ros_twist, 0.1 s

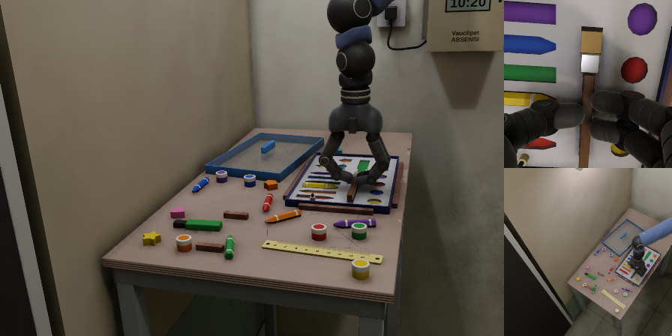R 582 -461 27, -1 0 -100, -100 2 1, 4, tips 0 -15 159, 15 12 160, -15 12 160. Base. Camera 464 622 437, 29 -90 -32, -96 -29 -5

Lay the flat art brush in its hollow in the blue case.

twist: {linear: {x: 0.000, y: 0.000, z: 0.000}, angular: {x: 0.00, y: 0.00, z: 0.00}}
gripper: {position: 0.000}
thumb: {thumb_x: 0.000, thumb_y: 0.000, thumb_z: 0.000}
index: {index_x: 0.000, index_y: 0.000, index_z: 0.000}
middle: {middle_x: 0.000, middle_y: 0.000, middle_z: 0.000}
cmd_vel: {linear: {x: 0.000, y: 0.000}, angular: {z: 0.00}}
